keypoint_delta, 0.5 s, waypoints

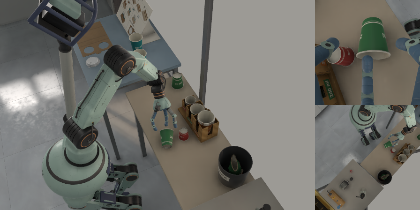R -34 1358 970, 19 75 -64, -73 54 42, 68, tips 0 -60 146, 52 30 146, 5 -3 135. Base. Camera 1437, -5 77 63, 100 6 0

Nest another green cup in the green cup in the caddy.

R501551499503497499497502503t500500500i500500500m500501500 B500500500
